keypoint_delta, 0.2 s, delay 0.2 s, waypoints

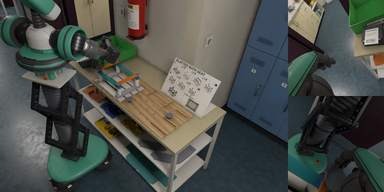R -348 1048 1598, 0 100 0, -74 0 -68, 47, tips 15 16 124, 23 77 126, 6 77 125, -10 41 66, -22 39 59. L -823 889 1700, 0 100 -1, -34 0 -94, 96, tips 15 12 123, 21 -106 124, 4 -106 125, -13 -107 122, -28 -104 102. Base. Camera 1220, 1 65 76, 100 -2 0

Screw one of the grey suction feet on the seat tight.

R501499500496500497503500503t500504500i500496500m500497500r500500499l500500500 L501500499499500502500499501 B500500500
